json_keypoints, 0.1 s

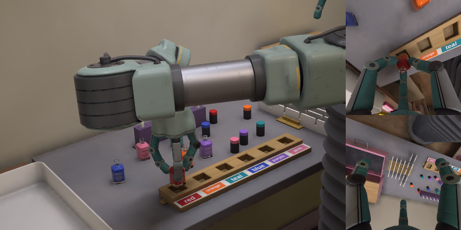R 433 -129 300, 0 0 -100, 0 100 0, 142, tips 0 -82 147, 71 41 147, -71 41 147. L 341 394 69, -1 0 -100, 20 -98 0, 28, tips 0 21 146, 20 -11 146, -19 -11 146. Base. Camera -531 749 616, 85 -34 -41, -40 -91 -6
{"right": {"points": [433.4, -129.3, 419.8, 432.8, -210.3, 299.8, 433.2, -48.2, 299.8], "thumb": [0.0, -81.8, 146.7], "index": [70.7, 40.8, 146.7], "middle": [-70.7, 40.8, 146.7]}, "left": {"points": [341.6, 393.9, 189.5, 345.8, 370.3, 69.5, 336.1, 417.1, 69.4], "thumb": [0.0, 20.7, 145.9], "index": [19.8, -11.3, 146.1], "middle": [-19.3, -10.8, 146.1]}, "base": [0.0, 0.0, 0.000]}

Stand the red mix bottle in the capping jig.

{"right": {"points": [433.4, -129.3, 419.7, 432.9, -210.3, 299.6, 433.3, -48.2, 299.7]}, "left": {"points": [341.5, 394.3, 188.7, 344.0, 378.1, 68.8, 337.6, 409.8, 68.7], "thumb": [0.0, 13.8, 143.0], "index": [8.8, -5.3, 141.1], "middle": [-10.2, -5.7, 141.9]}, "base": [-0.2, 0.0, 0.000]}
